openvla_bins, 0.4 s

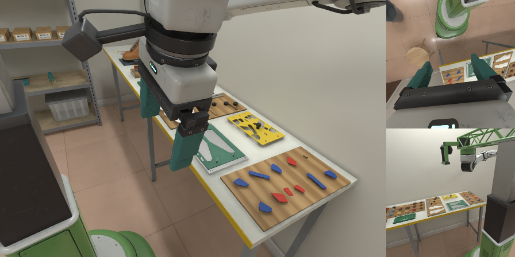R -41 6 311, -20 69 69, -49 -68 54, 94. Base. Camera 1450, 5 -82 -57

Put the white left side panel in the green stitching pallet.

132 126 167 154 102 170 255 128 128 128
